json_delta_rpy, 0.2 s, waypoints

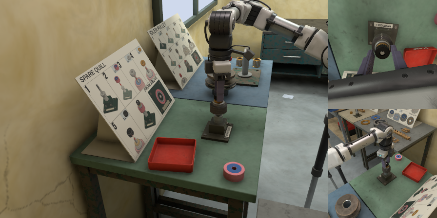R 683 149 145, 0 0 -100, 1 100 0, 39. Camera 820 976 545, 4 -88 -47, -100 -2 -6

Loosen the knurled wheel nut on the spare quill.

{"arm": {"position": {"x": 0.2, "y": -0.2, "z": -0.5}, "rotation": {"roll": 0.0, "pitch": -0.3, "yaw": -52.7}}}
